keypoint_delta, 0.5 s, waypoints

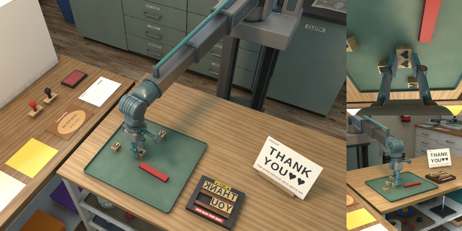R -134 961 718, 0 100 0, -48 0 -88, 29. Camera 997, 0 73 68, 100 0 0

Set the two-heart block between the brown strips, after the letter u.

R514473489498500491501500508
